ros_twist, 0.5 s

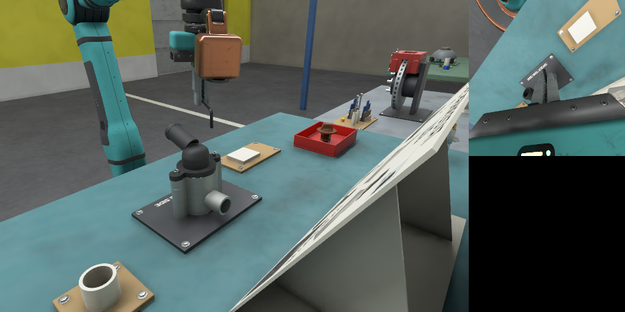R 443 70 1025, -4 -4 -100, 23 97 -5, 4. Camera 958 -187 1165, -76 49 -42, 55 84 0

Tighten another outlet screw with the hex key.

twist: {linear: {x: -0.001, y: 0.002, z: -0.042}, angular: {x: 0.01, y: 0.00, z: -0.01}}
gripper: {position: 0.000}
